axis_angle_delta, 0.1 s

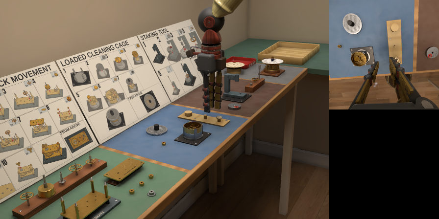R 660 61 87, 1 1 -100, -29 -96 -1, 34. Base. Camera 368 1272 562, 33 -87 -37, -94 -33 -5

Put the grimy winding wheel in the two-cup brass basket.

position: -1.6 -3.7 -0.9; rotation: -0.83 0.56 0.06 0.4
base: 0.0 0.0 0.0
